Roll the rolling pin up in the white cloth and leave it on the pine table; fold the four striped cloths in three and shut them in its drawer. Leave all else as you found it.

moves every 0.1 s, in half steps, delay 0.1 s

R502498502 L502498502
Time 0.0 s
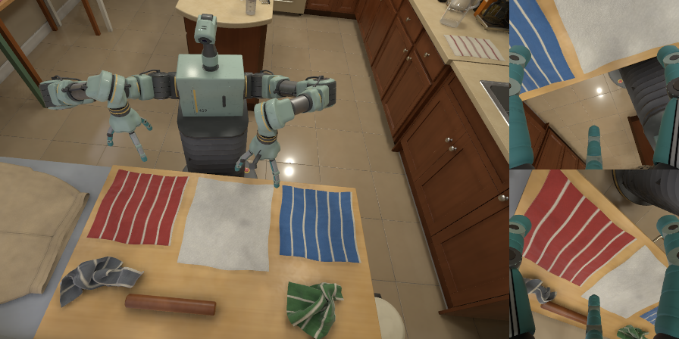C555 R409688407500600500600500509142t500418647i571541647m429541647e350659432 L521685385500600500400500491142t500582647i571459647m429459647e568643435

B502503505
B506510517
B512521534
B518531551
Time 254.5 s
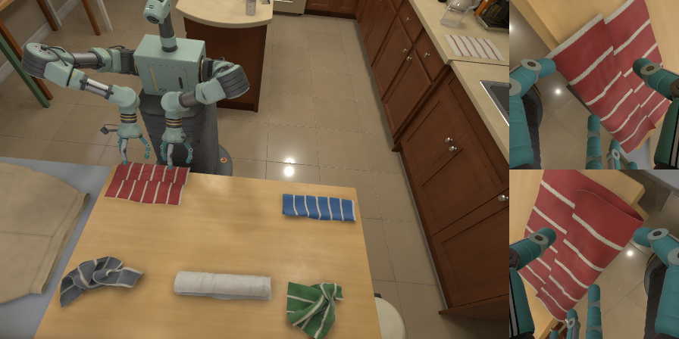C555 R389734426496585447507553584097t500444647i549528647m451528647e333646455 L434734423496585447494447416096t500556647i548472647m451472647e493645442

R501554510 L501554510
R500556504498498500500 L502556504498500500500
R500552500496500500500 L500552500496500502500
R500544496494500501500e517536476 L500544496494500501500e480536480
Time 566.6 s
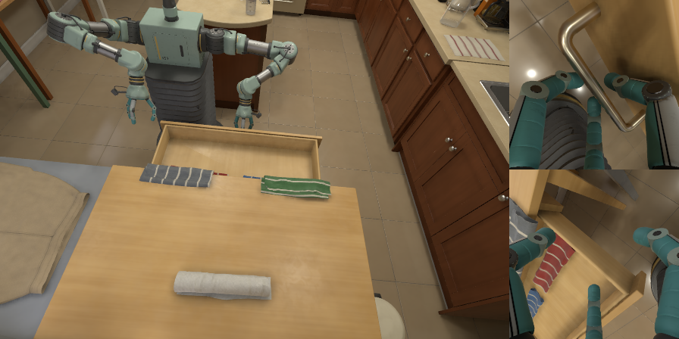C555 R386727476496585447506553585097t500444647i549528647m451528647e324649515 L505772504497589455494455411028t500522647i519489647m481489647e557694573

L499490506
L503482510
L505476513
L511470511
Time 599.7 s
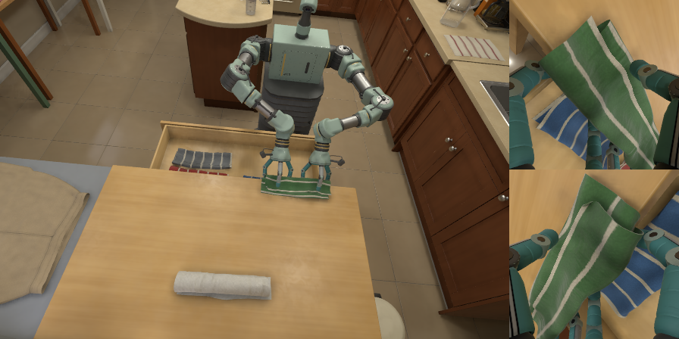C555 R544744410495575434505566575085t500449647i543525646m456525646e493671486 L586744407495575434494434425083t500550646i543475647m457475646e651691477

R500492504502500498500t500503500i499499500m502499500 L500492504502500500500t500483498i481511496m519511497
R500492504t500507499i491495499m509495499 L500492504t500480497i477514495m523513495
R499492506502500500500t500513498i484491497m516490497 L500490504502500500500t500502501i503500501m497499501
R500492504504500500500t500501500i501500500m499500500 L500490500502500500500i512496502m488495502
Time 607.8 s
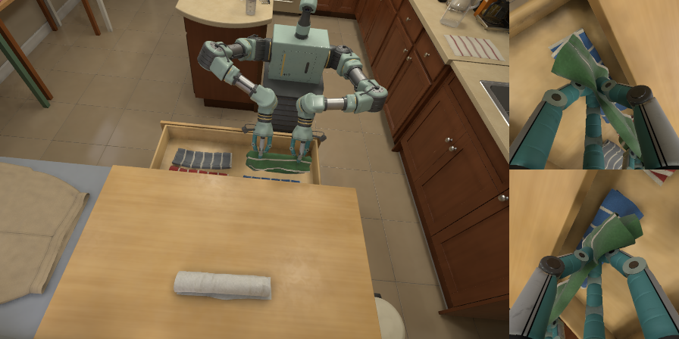C555 R524734437496584447506553584002t500492648i507506649m492505649e470659500 L566734433496585447494447415000t500510648i504494648m494495648e638678475

R494562519e493536489 L494562519
R496560516e502534486 L498560516
R499556512 L501556512
R501552510 L501552510e496532498
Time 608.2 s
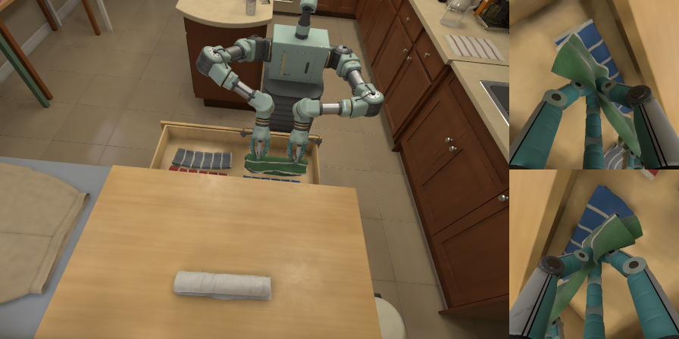C555 R523745440496585447506553584002t500492648i507506649m492505649e468665499 L565745437496585447494447415000t500510648i504494648m494495648e637686474

R503550508 L501550508e492518499
R503546508 L501546508e488508499
R501544508 L503544510
R501536512502500498500 L503536512502500500500
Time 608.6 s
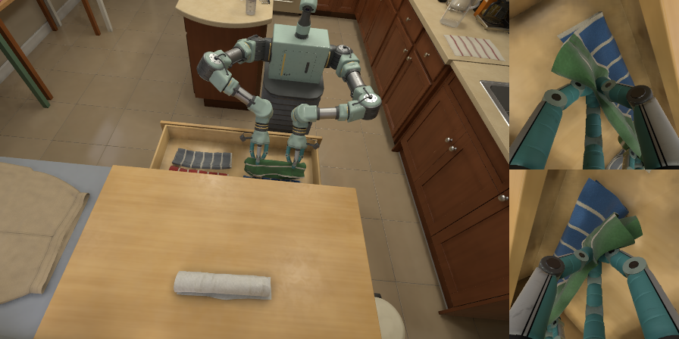C555 R523753441496585447506553584002t500492648i507506649m492505649e469670497 L565754438496585447494447415000t500510648i504494648m494495648e636688474

R502530516504500498500 L502530516
R503528525506500499500 L504528523504500500500
R503526528 L503526527506500499500
R503524530506500501500 L505524529506500499500
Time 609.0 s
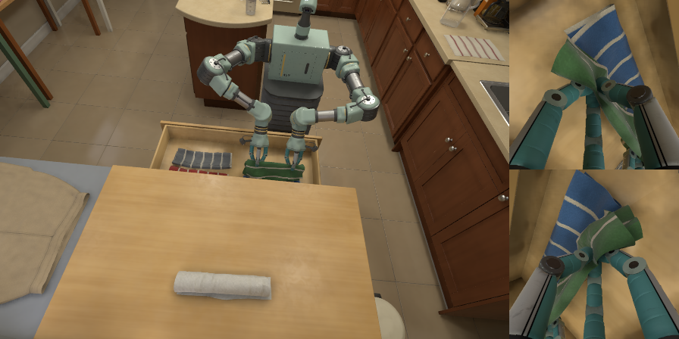C555 R523758443497586448506552585002t500492648i507506649m492505649e468673496 L565758440496585448494448415000t500510648i504494648m494495648e635690474

R503522528506500501500 L505522531506500499500
R503522530506500499500 L505522531506500499500
R505522531506500499500 L505522531506500501500
R503522530506502499500 L503522530506500501500
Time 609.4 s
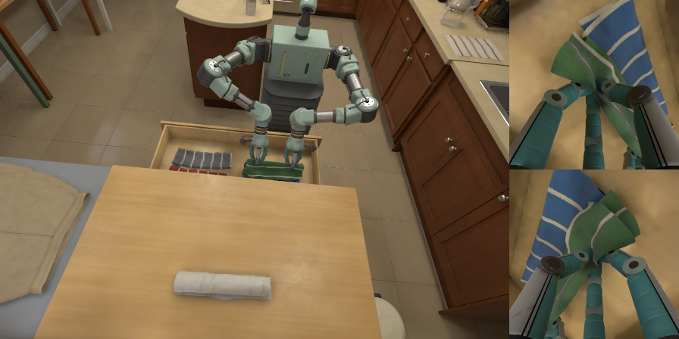C555 R524763448497587451506549587002t500492648i507506649m492505649e468676496 L566763444497587451493451413000t500510648i504494648m494495648e635693474

R503520528506502501500 L503520530506500501500
R503518528506500501500e505508494 L503518528506500499500
R505518529506500501500 L503516527506500499500
R505516529506500499500 L503516527506500499500
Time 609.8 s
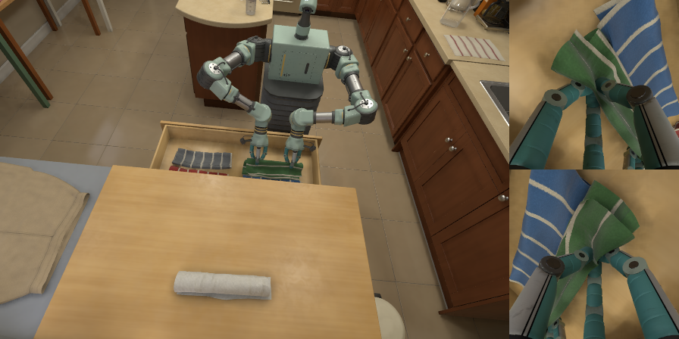C555 R524766452497589454507546589002t500492648i507506649m492505649e468677496 L566766449497589454493454411000t500510648i504494648m494495648e635695474

R503514527506500499500 L503516527506500499500
R503512527506500499500 L503514527506500501500
R501510524506500501500 L503510525506500501500
R502508520506500501500 L504508521506500501500
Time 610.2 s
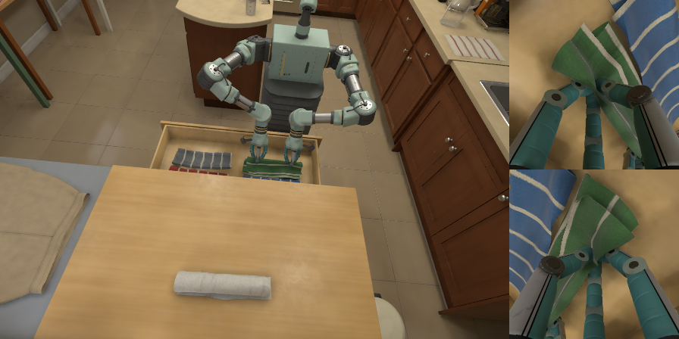C555 R524769455497590457507543590002t500492648i507506649m492505649e468679495 L566769452497590457493457410000t500510648i504494648m494495648e635696474

R502506516 L502504514
L503502510
hold
L502498504
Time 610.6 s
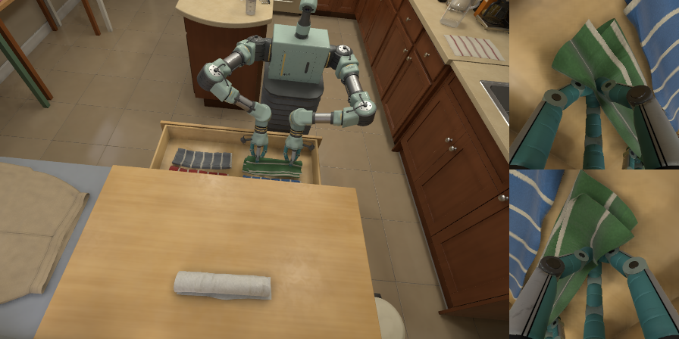C555 R524770458497591459507541591002t500492648i507506649m492505649e468679495 L566770455497591459493459409000t500510648i504494648m494495648e635697474

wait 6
Rt500529481i466479470m533481471 L502496500t500472482i469522471m530519472
R500496500502500500500t500516489i479486482m520488483 L502496498502500500500t500484489i482514483m518512484
R500496498t500495496i501499494m499500494 Lt500504496i504501495m497500495
R500496496504500498500t500484498i513506497m487507498 L502498496504500500500t500515499i517494499m485493499
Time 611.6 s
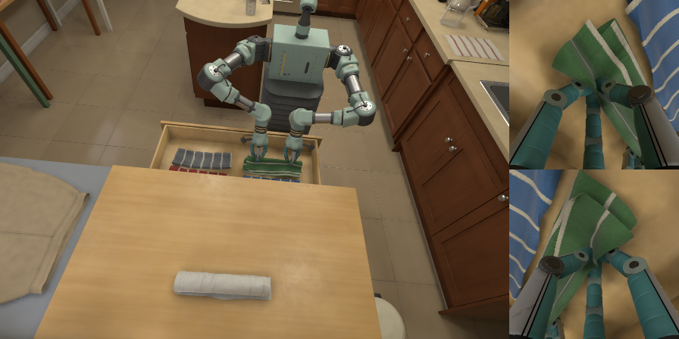C555 R524770458497591460507541591002t500492648i507506648m492505648e468679495 L566770455497592460493460409001t500510647i504494648m493495647e636697474

R501496494t500482499i516508499m485508499 L500498496t500516500i520493500m483491500
R501496494504500498500t500485501m486508502 L501498494504500498500t500514501i517492501
Rt500495501i507504501m494504501 Lt500505501i507496501m494496501
R500498498504500500500i501501501m498501501 L500496498t500500501
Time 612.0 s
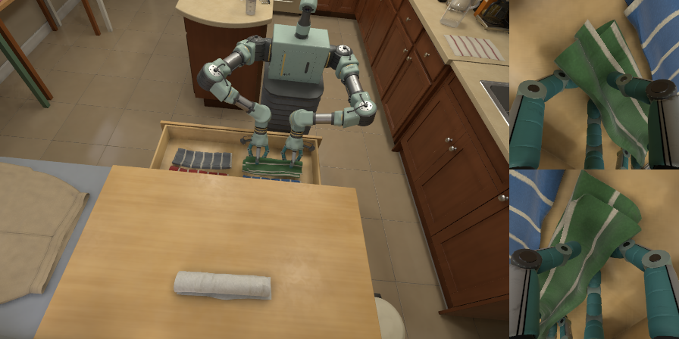C555 R524770457498592462507538592036t500473646i522513646m478513646e468679495 L566770454497592462493462408036t500527646i522487646m478487646e636697474

Rt500502500 L500496498502500500500t500498500m501500500
R502498500m500499500 Lm501501500
hold
hold
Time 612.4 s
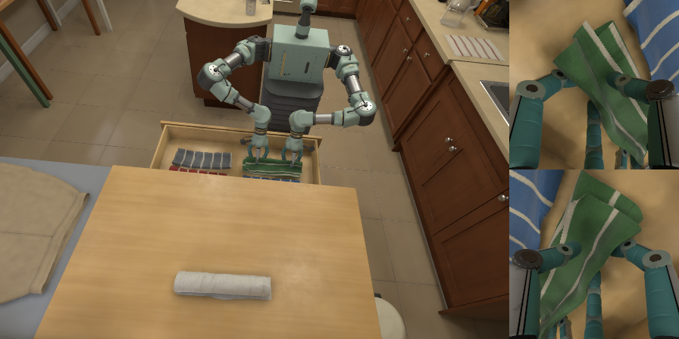C555 R524770457497593463507537593035t500475646i522513647m478513647e468679495 L566770453497593463493463408035t500525646i522487647m478487646e636697474

Rm501500500
hold
R501498506 L501498506
R503498510502500500500 L503498512502500500500
R502498518504500500500 L504498521506500499500
R503496527508500499500 L503498527508500499500
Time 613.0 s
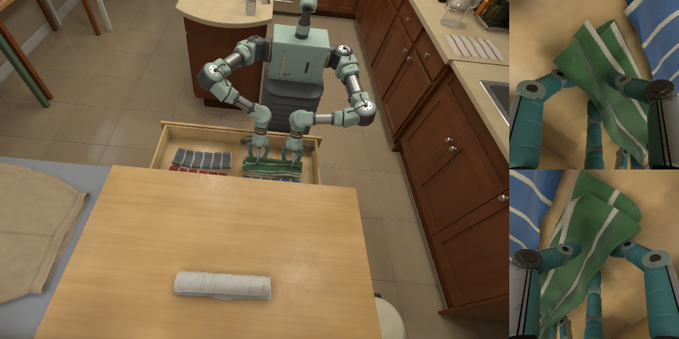C555 R524770457497593463507537593034t500475646i522513647m478513647e468679495 L566770454497593463493463407034t500525646i522487647m478488646e636697474

R503496530510500499500 L503498530510500499500
R503496530512500499500 L502496532512500499500
R503498528512500499500 L503498530512500499500
R504498523514500500500e504492498 L503496525514500500500
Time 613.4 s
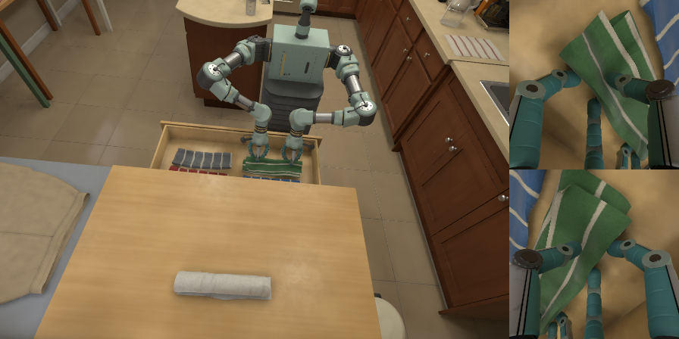C555 R525770462498595468507532595034t500475646i522513647m478513647e467679496 L567770459498595469493469405034t500525646i522487647m478488646e636697474

R504496519512500499500 L502496516512500499500
R503494510512500499500 L503494510510500499500
R501488506508500499500 L501490506508500499500
R502482502506500499500 L502482504506500499500
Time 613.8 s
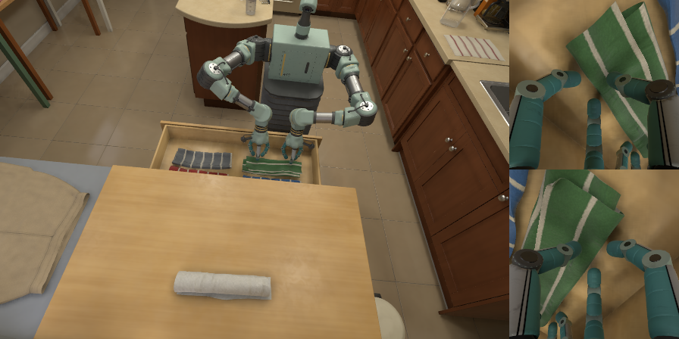C555 R525770464498597475507525596034t500475646i522513647m478513647e468677496 L567770461498597475493475404034t500525646i522487647m478488646e636698474

R500478502 L500478502
R500476502 L500476502
R500480502502500500500 L502480500502500500500
hold
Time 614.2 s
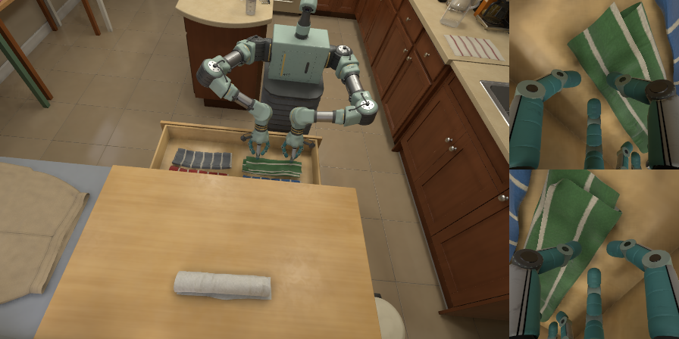C555 R525767465499597477507523597034t500475646i522513647m478513647e467676496 L567767462499597477492477403034t500525646i522487647m478488646e636696474

L502492500
hold
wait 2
R502488500 L502490502
R502478498 L502480502
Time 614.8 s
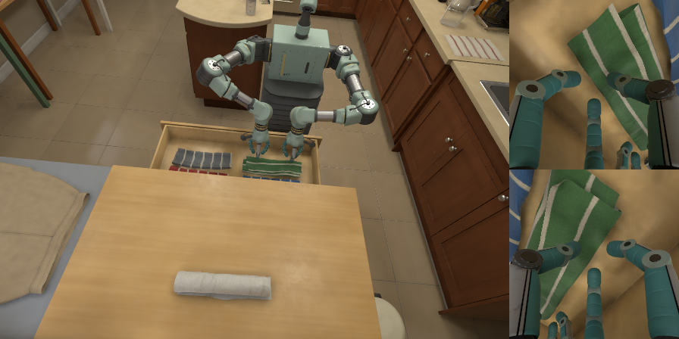C555 R525766464499597477508523597034t500475646i522513647m478513647e467674497 L567766461499597478493478403034t500525646i522487647m478488646e637695474

R500460496498500500500 L500462500498500500500
R500446496t500504500i496497500m504498500 L500448498t500505500i503498500m496498500
R500434496496500500500i495497500m504497500 L501434494496500502500t500508500i506497500m493496500
R500428498496500502500t500505500i495497500m504497500 L499426492496500502500
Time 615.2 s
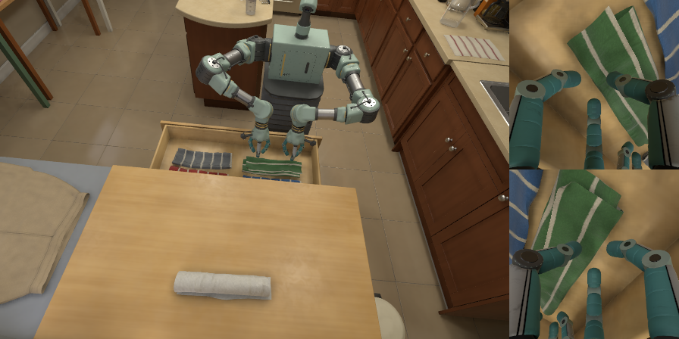C555 R525761464499597477508523597030t500477646i520512647m480512647e466670498 L567761461499597477493477403038t500527646i523486647m477487646e637690474

R500424500492500501500t500505500i495497499m505497500e494448519 L501418490492500501500i504498500
R498418504486500502500t500505500i495497499m505498500 L501412490486500500500
R497412508482500502500t500505500i495497500m505498500 L500404486482500502500
R495410511482500502500t500505500m505497500 L500400486482500502500
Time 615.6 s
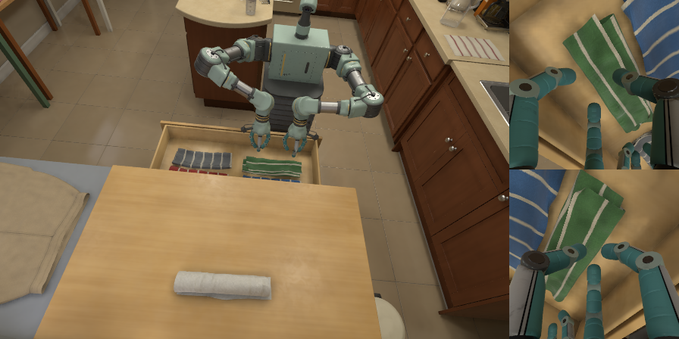C555 R524749463498596472507528596018t500483646i514508646m485509647e465662502 L567749459498596472493472404049t500533646i528484647m472484646e637681474

R494420513484500502500t500505500i496498500m505497500 L500408486484500502500
R495434511488500501500t500505500i495497500m505497500 L499424488486500500500
R497458508492500501500t500505500i495497500m505497500 L501450492
R500476504t500505500i495497500m505497500 L500472496
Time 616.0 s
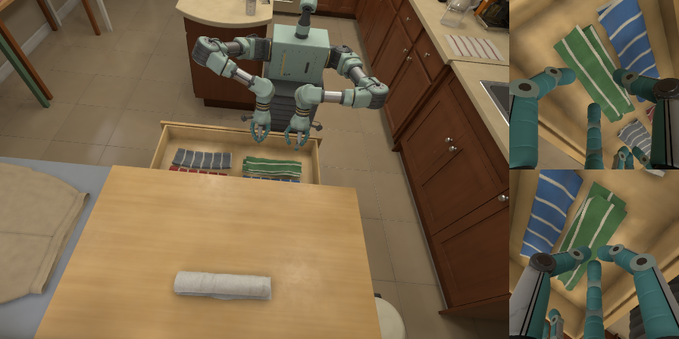C555 R523737465497593464507536593006t500489646i510506647m491506647e463655507 L567735457497593464493464407049t500533646i528484647m472484646e638672476

Rt500505500i495497499m505497499
Rt500505500
Rt500504498i494496497m506496497
Rt500504497i493496496m507496496
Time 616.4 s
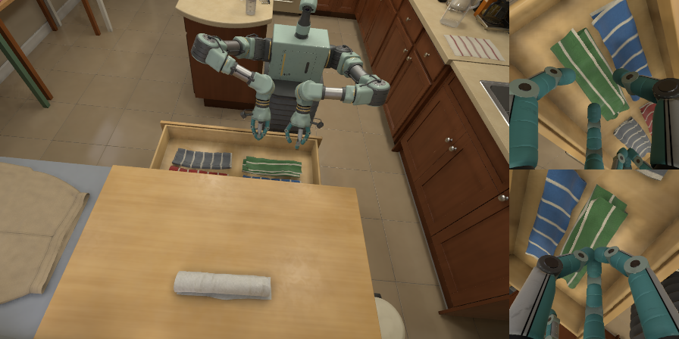C555 R523736465497593463507537593000t500493648i507504648m493504648e463655507 L566733456498593463493463408049t500533646i528484647m472484646e638671476

Rt500504497
B500501500
Rm507496497 B497507500
B491519500
B485534500
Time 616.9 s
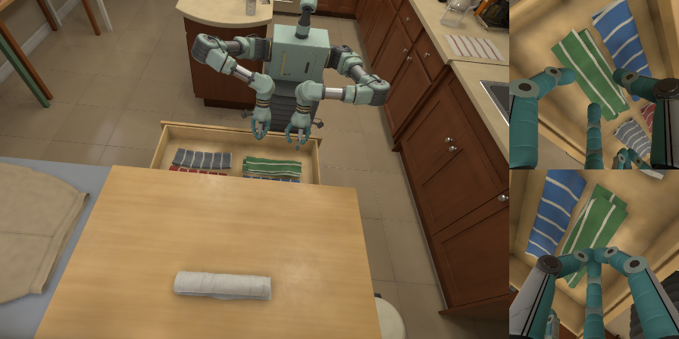C555 R525736465498593463507537593000t500492647i506504647m494504648e466655508 L568733457498593463492463407049t500533646i528484647m472484646e641671477

B480546500
B476554500
B474558500
B474557500
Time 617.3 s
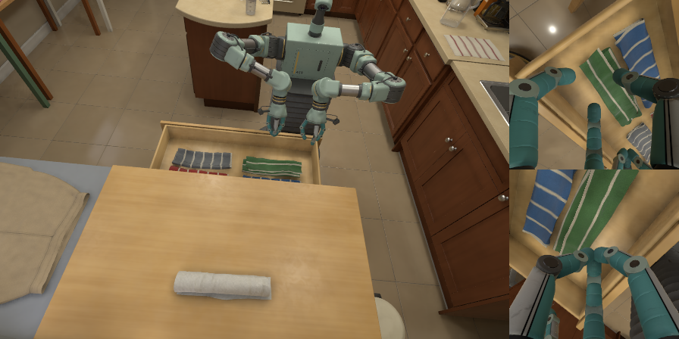C555 R545735472497593463507537592000t500492647i506504647m494503648e481654513 L588733464497593462493462408049t500533646i528484647m472484646e657671483

B477552500
Rm506496496 B481543500
B486531500
Ri494496497 B492517500
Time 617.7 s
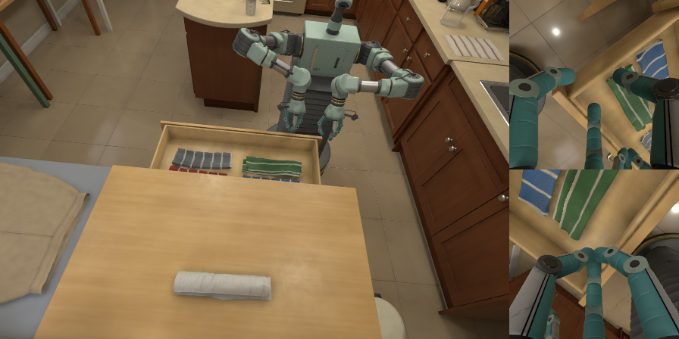C555 R567735480497593463507537592000t500492647i506503647m494503648e506655522 L610733472497593463493462408049t500533646i528484647m472484646e680671491

hold
hold
Rt500504498
Rm506497497
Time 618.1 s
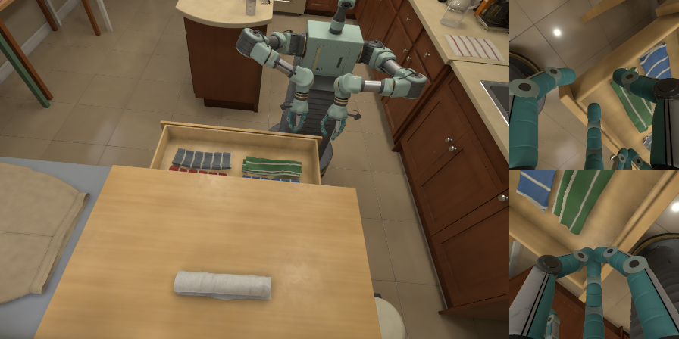C555 R566736480498593463507537593000t500492647i507503647m494503647e507655523 L610733472498593463493463408049t500533646i528484647m472484646e681671492

hold
hold
hold
hold
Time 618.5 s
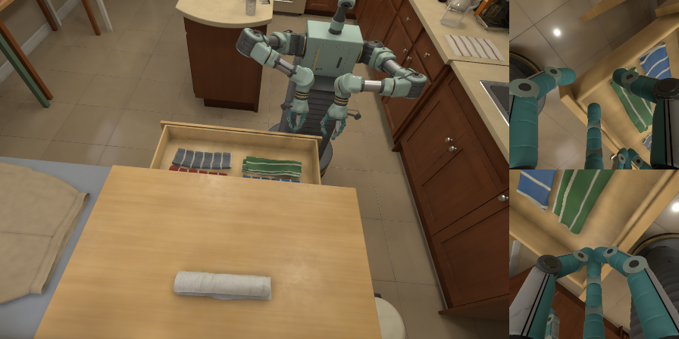C555 R568735481497593463507537592000t500492647i507503647m494503648e507655523 L611733472497593462493462408049t500533646i528484647m472484646e682671492

R496498504i495497497
R485498510
R465498522
R440498535
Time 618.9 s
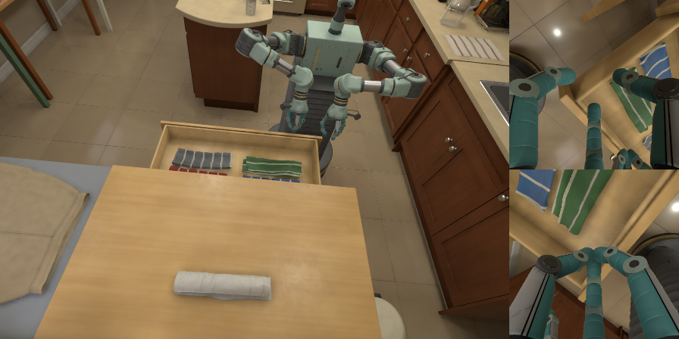C555 R565736482497593463507537593000t500492647i507503647m494503648e505655524 L610733472498593463493463408049t500533646i528484647m472484646e682671492

R416498545m505497497
R401500553
R399502555
R401502553
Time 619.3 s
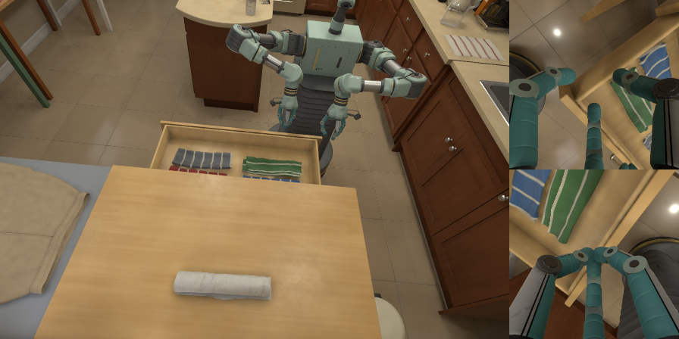C555 R551736489498593463507537592000t500492647i507503647m494503647e492658537 L610733472498593463493462408049t500533646i528484647m472484646e682671492

R406502552e418550602
R410504550e422566602
R412504548e430572603
R414506547t500504498e440568604
